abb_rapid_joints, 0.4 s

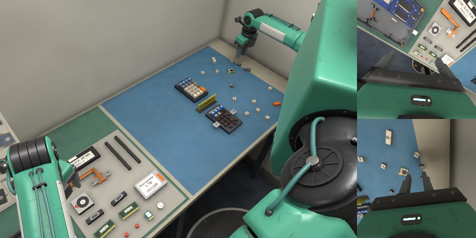R joints -15 44 29 75 47 -80 -4, 338 -745 81, 8 -3 -100, -46 -89 -1, 30. L joints 46 50 -52 103 64 -97 42, 560 309 257, 0 0 -100, 0 -100 0, 110. Torso joints 871. Base. Camera 214 486 943, 21 -62 -76, -92 -39 6
T_ROB_R: MoveAbsJ [-15.2,44.1,29.1,74.9,46.6,-80.3,-3.9], vmax, fine, tool0;
T_ROB_R: g_MoveTo 30.0;
T_ROB_L: MoveAbsJ [45.6,49.6,-51.9,102.8,63.9,-96.9,42.2], vmax, fine, tool0;
T_ROB_L: g_MoveTo 110.0;
Set_torso [871.2];
Set_base [0.0,0.0,0.0];

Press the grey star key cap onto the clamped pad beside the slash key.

T_ROB_R: MoveAbsJ [-10.4,44.6,26.0,64.5,46.1,-75.0,-8.9], vmax, fine, tool0;
T_ROB_L: MoveAbsJ [45.6,49.6,-51.9,102.9,63.9,-96.9,42.3], vmax, fine, tool0;
Set_base [-0.1,0.0,0.0];
